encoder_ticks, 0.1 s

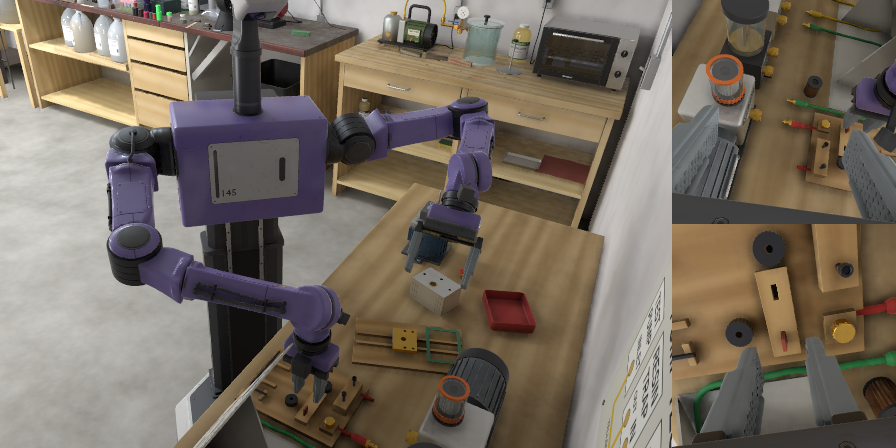R joints 77 8 89 72 47 101 -101, 520 30 84, -1 -1 -100, 71 70 -1, 34. L joints 167 80 21 121 98 49 -24, 524 262 332, 57 -51 -64, -66 -75 0, 94. Torso joints 786. Base. Camera 1231 -188 934, -80 28 -53, 30 95 6
2925,2137,3063,2865,2586,3202,895,34,3944,2959,2285,3424,3159,2601,1780,94,786,0,0,2048

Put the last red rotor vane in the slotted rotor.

2915,2138,3061,2863,2582,3188,900,34,3944,2960,2285,3424,3159,2602,1779,94,786,0,0,2048
